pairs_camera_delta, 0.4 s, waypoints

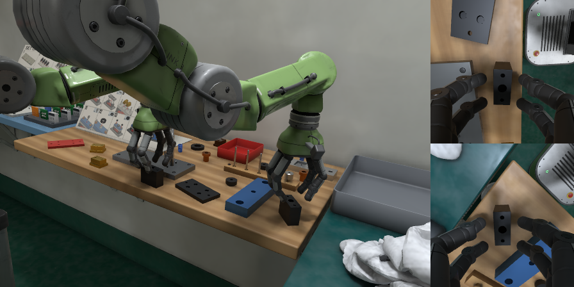R 171 106 727, -7 95 32, -98 -1 -19, 40, tips 18 -28 146, 18 28 147, -18 28 147, -18 -28 147. L -163 49 854, -7 95 32, -58 22 -78, 41, tips 18 28 147, 18 -28 146, -18 -28 146, -18 28 146. Base. Camera 388, 7 -95 -32

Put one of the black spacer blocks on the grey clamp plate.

R: position x=+0 y=+0 z=+0 thumb thumb_x=+0 thumb_y=+0 thumb_z=+0 index index_x=+0 index_y=+0 index_z=+0 middle middle_x=+0 middle_y=+0 middle_z=+0 ring ring_x=+0 ring_y=+0 ring_z=+0 | L: position x=-3 y=+24 z=+9 rotation rx=+0.0 ry=+0.4 rz=+0.1 grip=+1 index index_x=+0 index_y=+0 index_z=+0 middle middle_x=+0 middle_y=+0 middle_z=+0 ring ring_x=+0 ring_y=+0 ring_z=+0 | base forward=+0 left=+0 turn_left=+0.0
